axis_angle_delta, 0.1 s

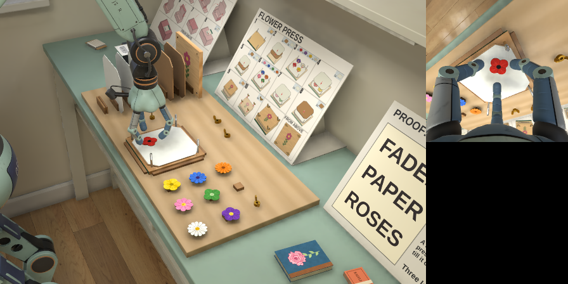R 414 -30 864, 0 0 -100, 82 58 0, 53, tips 0 -35 147, 30 17 147, -30 17 147. Base. Camera 161 -1090 1632, 31 75 -59, 93 -36 3

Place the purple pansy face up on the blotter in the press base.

position: 0.8 -2.5 2.7; rotation: 0.00 -0.01 1.00 3.0; gripper: 5.5; thumb: 0.0 -0.1 0.0; index: 0.1 0.1 0.0; middle: -0.1 0.1 0.0
base: 0.0 0.0 0.0
